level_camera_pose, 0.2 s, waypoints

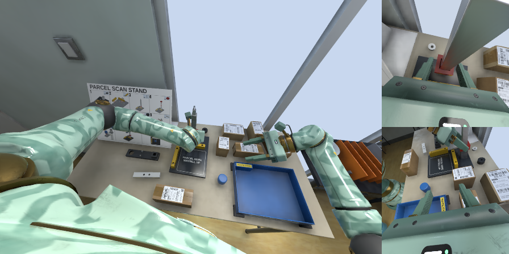R 236 467 268, -81 57 11, 14 1 99, 65. L 14 515 404, 11 71 70, 99 0 -16, 56. Base. Head 22 49. Camera 593, 0 76 65, 100 0 0
R559617317419557511514501599065 L503629351511571570599500484056 B500500500 E500500

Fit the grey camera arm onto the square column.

L502626343512571570599499484056 E499499
